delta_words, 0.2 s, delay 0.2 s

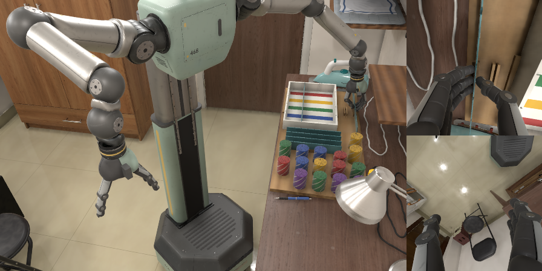R -245 692 657, 0 100 0, 77 0 64, 126, tips 0 -75 145, 23 74 147, 0 74 147, -23 74 147. L 666 1056 1522, 12 99 -2, -96 12 25, 2, tips 0 12 145, 23 -8 147, 0 -8 147, -23 -8 147. Base. Camera 1880, -4 61 79, 100 7 0

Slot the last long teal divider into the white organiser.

L left 1 up 19 away 1 close 2t500480490i500511495m500511495r500510495 B500500500
